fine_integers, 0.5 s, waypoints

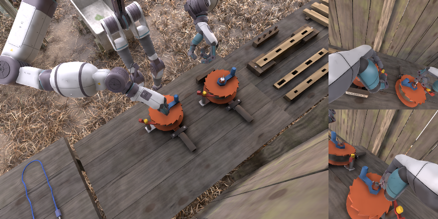R 642 -175 128, 18 22 -96, 91 33 25, 0, tips 30 55 100, 26 61 154, 8 54 93. L 577 73 212, 26 -71 -66, -94 -34 -1, 12, tips 24 -35 134, 26 -80 135, 9 -54 93. Base. Camera 1024 -332 910, -43 18 -88, 57 81 -11
64194,-17462,12770,17463,25419,4439,0,2955,5472,9968,2565,6069,15373,829,5445,9320,57707,7311,21182,20362,-14397,9336,1150,2379,-3523,13351,2596,-8038,13513,882,-5388,9285,0,0,0

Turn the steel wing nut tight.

60641,-17489,12696,17466,25406,4449,0,2953,5484,9957,2534,5981,15407,811,5407,9396,57684,7279,21190,20367,-14401,9336,1148,2385,-3529,13352,2593,-8029,13516,883,-5391,9299,14,-8,-2
